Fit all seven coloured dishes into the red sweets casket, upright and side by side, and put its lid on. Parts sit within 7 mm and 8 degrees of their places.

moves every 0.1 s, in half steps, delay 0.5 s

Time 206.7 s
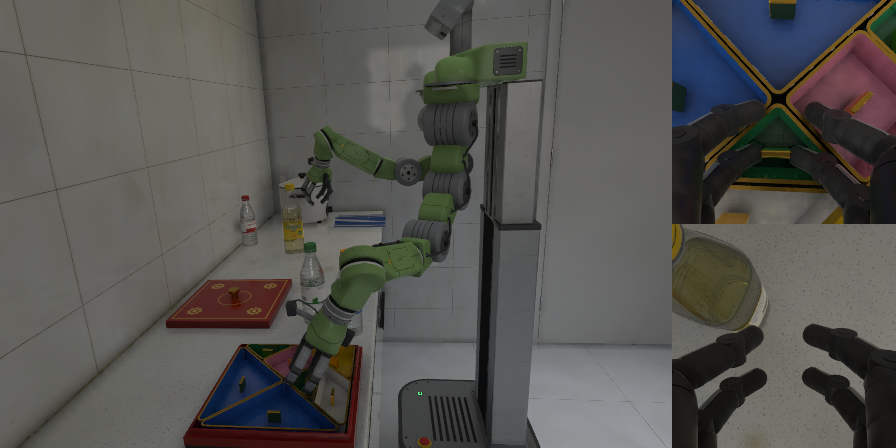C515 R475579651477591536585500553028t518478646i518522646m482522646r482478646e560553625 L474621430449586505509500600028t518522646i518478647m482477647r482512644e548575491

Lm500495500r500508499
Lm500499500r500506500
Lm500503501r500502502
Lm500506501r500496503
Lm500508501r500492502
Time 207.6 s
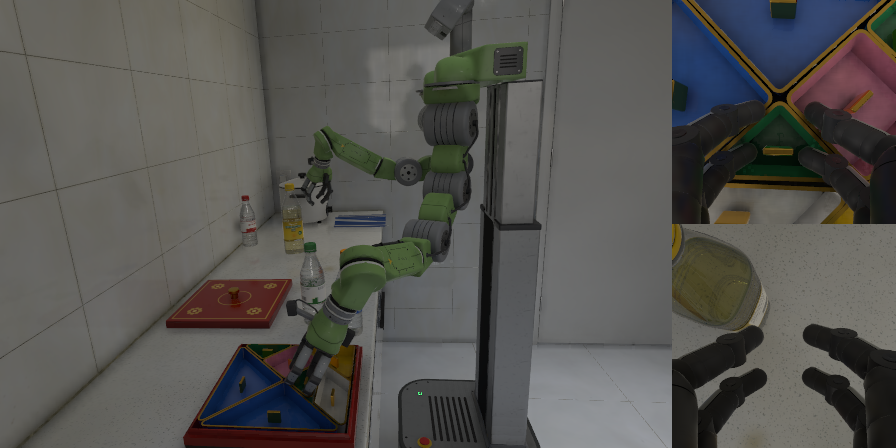C515 R475579651477591536585500553028t518478646i518522646m482522646r482478646e560553625 L474621430449586505509500600028t518522646i518478647m482472648r482519644e548575491

Lm500496497r500506498
Lm500498499r500508498
Lm500501501r500508498
Lm500502502r500506499
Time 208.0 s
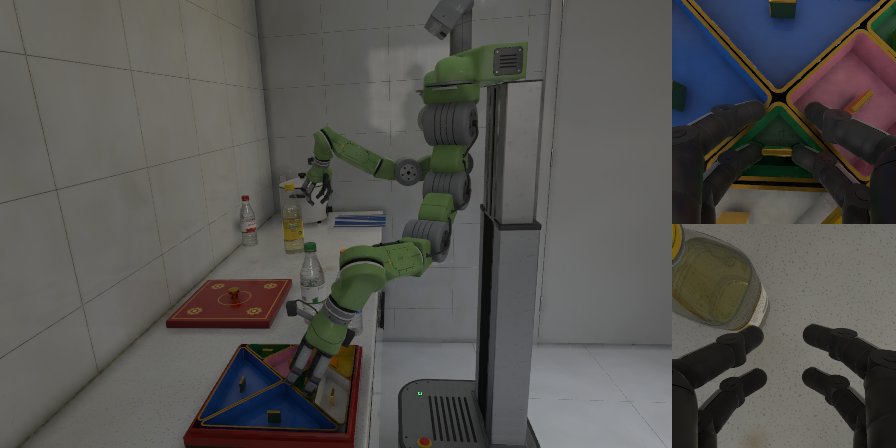C515 R475579651477591536585500553028t518478646i518522646m482522646r482478646e560553625 L474621430449586505509500600028t518522646i518478647m482475648r482513646e548575491

Lm500503503r500503502
Lm500502502r500498503
L502496504m500501500r500492502
L501474502r500492502
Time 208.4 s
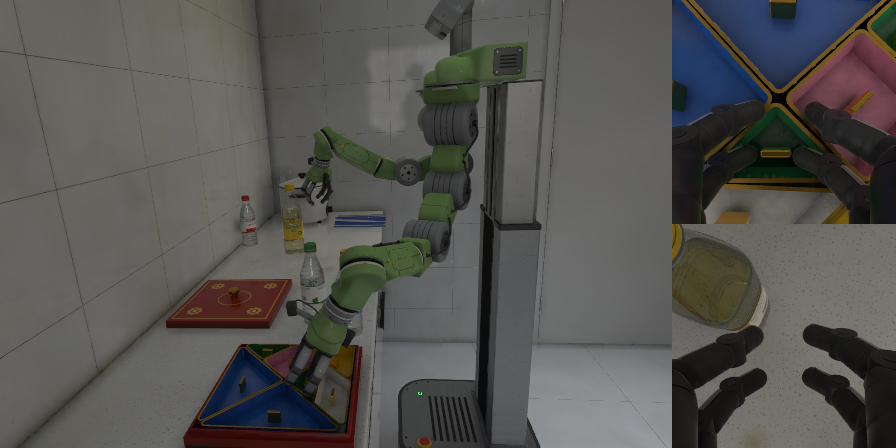C515 R475578651477591536585500553028t518478646i518522646m482522646r482478646e560553625 L474621430449586505509500600028t518522646i518478647m482471645r482516643e548575491

L500446504500502500500r500493501
L485434528499506498500r500499500
L470438558498512496500m500499500r500502500e485490515
L455454581500514496500m500499499r500504500e479496524
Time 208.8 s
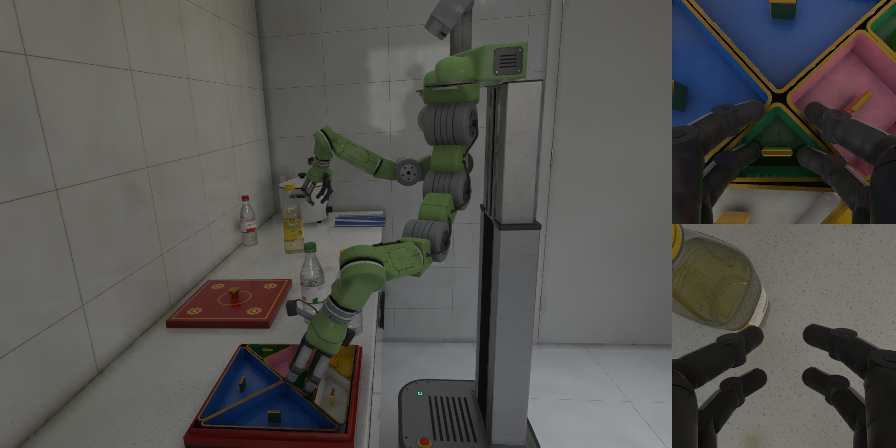C515 R475579651477591536585500553028t518478646i518522646m482522646r482478646e560553625 L474621430449586505509500600028t518522646i518478647m482474648r482518644e548575491

L449472592500514496500m500499499r500503501e480500530
L446480596500514496500e478500531
L447484597500514496500m500499500
L446484596500514496500
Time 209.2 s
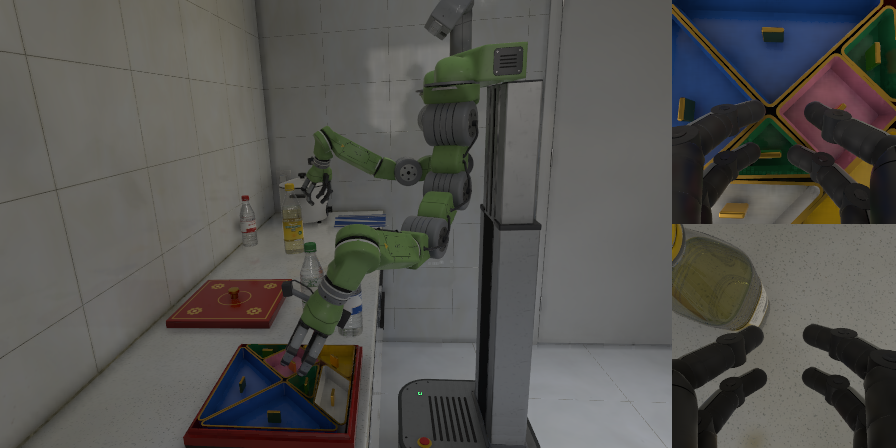C515 R475578650477591536585500553028t518478646i518522646m482522646r482478646e560553625 L472611434450586506512500599028t518522646i518478647m482474647r482511645e547573491

L447486597500514496500
L447488597500514496500
L449488597499514498500
L447490597499514498500
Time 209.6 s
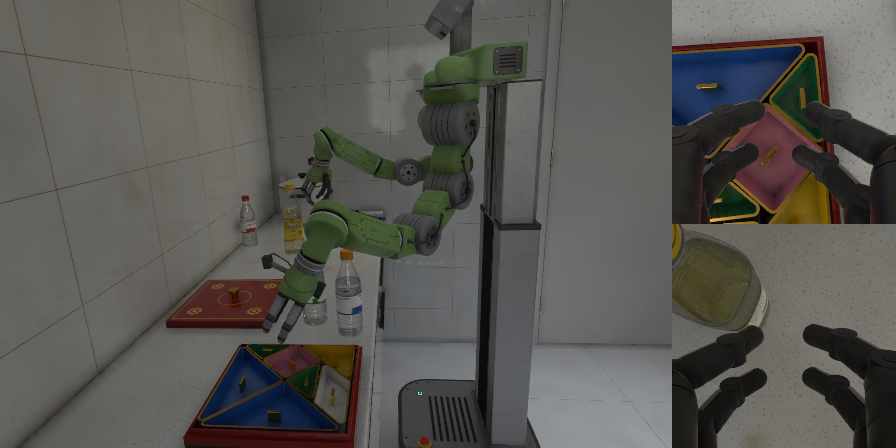C515 R475579651477591536585500553028t518478646i518522646m482522646r482478646e560553625 L461605454454588510522501598028t518522646i518478647m482473647r482515646e544573498

L446492596500514496500
L446492596500514496500
L449494597499514498500
L449494597499514498500
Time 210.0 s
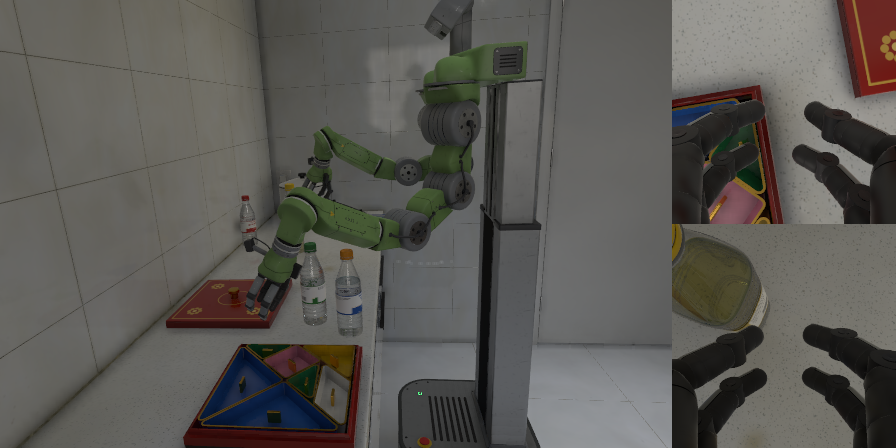C515 R475578651477591536585500553028t518478646i518522646m482522646r482478646e560553625 L449603475459590514532500595028t518522646i518478647m482473647r482515646e538571504

Re500500500 L447496597498512496500e451488529
L447498597498512496500
L447498597497514497500
L448500595497514499500
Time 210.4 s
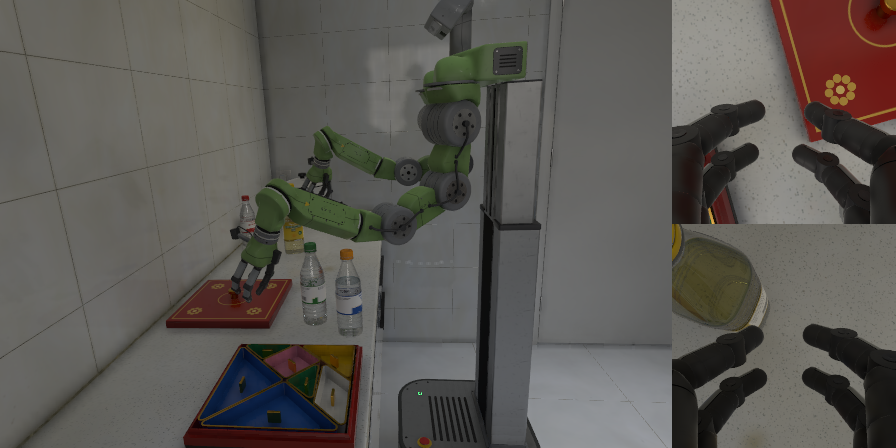C515 R475579651477591536585500553028t518478646i518522646m482522646r482478646e560553625 L438601496463591517541500591028t518522646i518478647m482473647r482515646e531569510

L450500594499514498500
L457500580499512498500
L466500564497508499500
L478500546498506501500
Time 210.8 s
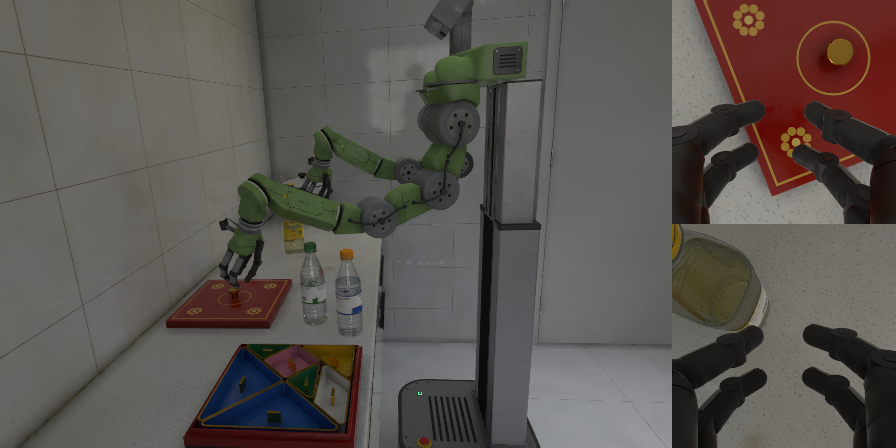C515 R475579651477591536585500553028t518478646i518522646m482522646r482478646e560553625 L426601517468593519550500587028t518522646i518478647m482473647r482515646e521565516

L486498529
L495498513501502502500
hold
hold
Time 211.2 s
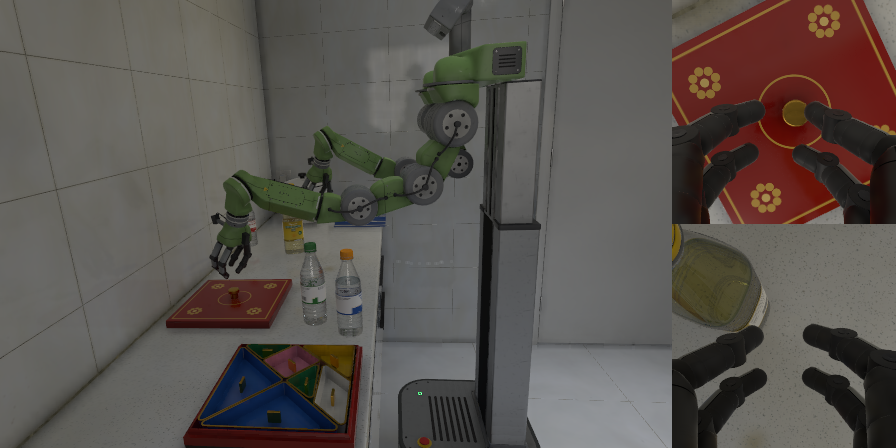C515 R475579651477591536585500553028t518478646i518522646m482522646r482478646e560553625 L416602536472594520558500581028t518522646i518478647m482473647r482515646e511558524

hold
hold
hold
L504498498
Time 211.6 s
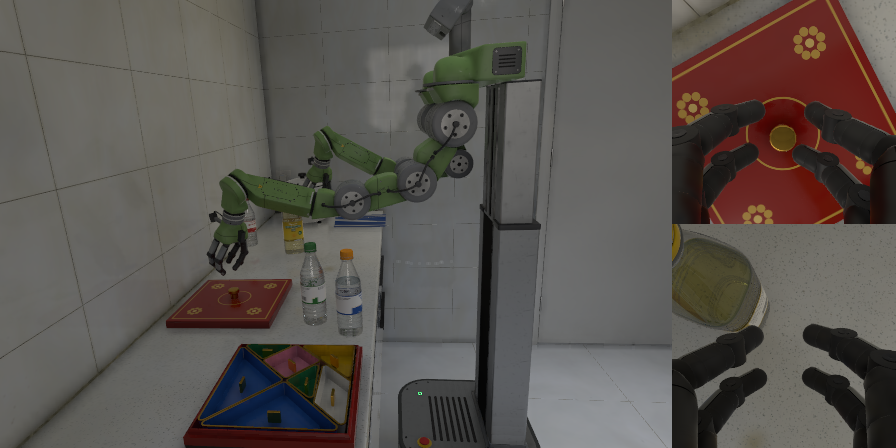C515 R475579651477591536585500553028t518478646i518522646m482522646r482478646e560553625 L413602542473594520560500580028t518522646i518478647m482473647r482515646e507555527

hold
L502498499
hold
Lm500498500r500508500
Lr500512500
Lr500512500
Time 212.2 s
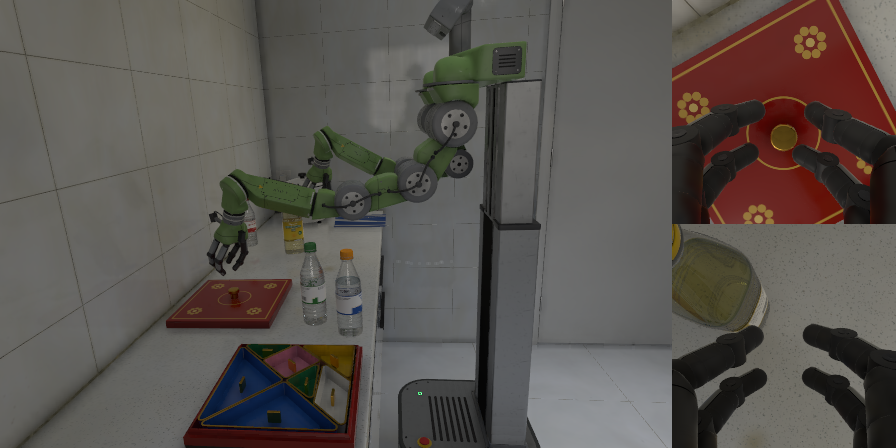C515 R475579651477591536585500553028t518478646i518522646m482522646r482478646e560553625 L413602542472594520560500580028t518522646i518478647m482473647r482515646e507556527

Lr500509500
hold
hold
hold
hold
